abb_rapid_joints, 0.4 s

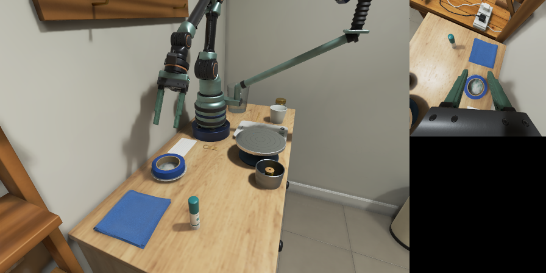R joints -1 -25 144 28 165, 353 7 1015, 54 1 -84, 24 -96 14, 46. Camera 795 317 1268, -79 -35 -50, -39 92 -2
MoveAbsJ [-1.1,-24.9,144.3,28.2,165.1], vmax, fine, tool0;
g_MoveTo 46.0;

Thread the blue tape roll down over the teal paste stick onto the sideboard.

MoveAbsJ [-2.4,-7.3,145.1,27.2,171.7], vmax, fine, tool0;
